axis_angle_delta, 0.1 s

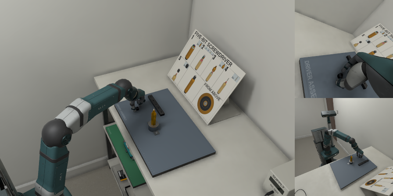R 594 205 35, 0 0 -100, 94 33 0, 14, tips 15 26 125, 16 68 125, 6 43 74. Camera 4 -702 1068, 43 60 -67, 82 -57 1

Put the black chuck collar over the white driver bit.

position: 0.0 0.0 -0.1; gripper: 1.2; thumb: 0.0 0.3 0.0; index: 0.0 -0.2 0.0; middle: 0.0 0.0 0.0
